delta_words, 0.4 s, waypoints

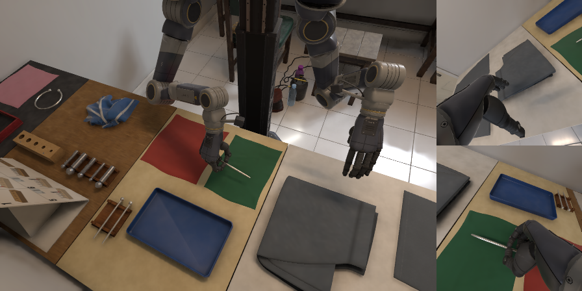R -45 760 469, 35 94 -1, -58 20 -79, 0, tips 18 37 106, 19 52 108, 7 45 66, -10 42 59, -21 41 53. L 324 672 424, 0 100 0, 33 0 94, 96, tips 15 12 123, 21 -106 124, 4 -106 125, -13 -107 122, -28 -104 102. Base. Camera 800, -7 81 59, 100 9 0

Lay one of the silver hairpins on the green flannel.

R right 39 down 2 away 12 ccw 8 tipright 1t501503499i500497498m500500500r500500500l500500499 L tipaway 0 B500500500
